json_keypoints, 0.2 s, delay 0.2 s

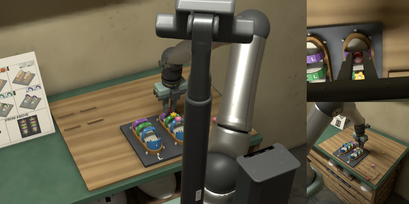R 507 -84 88, 9 1 -100, 0 -100 -1, 17. Base. Camera -688 532 1141, 72 -33 -61, -43 -91 -1
{"arm": {"points": [496.4, -85.0, 207.6, 506.6, -65.3, 88.1, 506.7, -102.8, 87.9]}, "base": [0.0, 0.0, 0.000]}

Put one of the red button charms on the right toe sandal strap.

{"arm": {"points": [495.7, -84.0, 206.3, 506.4, -58.2, 86.8, 506.5, -109.7, 86.8]}}
